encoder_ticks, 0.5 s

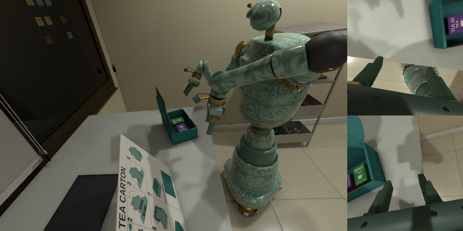R joints 26 21 -17 133 68 -129 -98, 476 -190 129, 64 15 -75, 2 -98 -18, 50. L joints -31 130 31 124 -97 62 29, 434 273 175, 23 -5 -97, -21 -98 0, 83. Torso joints 364. Base. Camera 583 854 631, 0 -84 -54, -99 8 -13
2347,2288,1859,3562,2824,581,928,50,1695,3522,2397,3459,945,2753,2375,83,364,0,0,2048

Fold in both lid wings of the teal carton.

2346,2287,1857,3565,2824,578,931,50,1698,3520,2396,3460,945,2754,2373,83,364,29,-54,2152
